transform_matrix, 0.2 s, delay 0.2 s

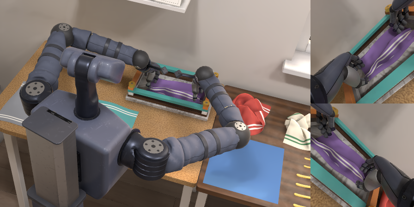R 650 -106 836, -1 0 -100, 91 42 0, 35, tips 15 22 124, 21 72 126, 4 72 125, -13 72 122, -28 74 109. L 601 82 835, 0 0 -100, -100 -8 0, 34, tips 15 -22 124, 21 -71 126, 4 -72 125, -12 -71 122, -27 -74 109. Base. Camera -729 -630 2144, 65 33 -69, 52 -85 8
right matrix: -0.424 0.906 -0.005 0.650 0.906 0.424 0.001 -0.106 0.003 -0.004 -1.000 0.836; gripper: 0.035; thumb: 0.015 0.022 0.124; index: 0.021 0.072 0.126; middle: 0.004 0.072 0.125; ring: -0.013 0.072 0.122; little: -0.028 0.074 0.109
left matrix: 0.083 -0.997 -0.003 0.601 -0.997 -0.083 0.001 0.082 -0.001 0.003 -1.000 0.835; gripper: 0.034; thumb: 0.015 -0.022 0.124; index: 0.021 -0.071 0.126; middle: 0.004 -0.072 0.125; ring: -0.012 -0.071 0.122; little: -0.027 -0.074 0.109
base: 0.000 0.000 0.000

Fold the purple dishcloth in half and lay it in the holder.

right matrix: -0.424 0.906 -0.005 0.651 0.906 0.424 0.000 -0.106 0.002 -0.004 -1.000 0.860; thumb: 0.015 0.021 0.125
left matrix: 0.084 -0.997 -0.003 0.600 -0.997 -0.084 0.001 0.082 -0.002 0.003 -1.000 0.859; gripper: 0.035; index: 0.021 -0.072 0.125; little: -0.028 -0.073 0.109
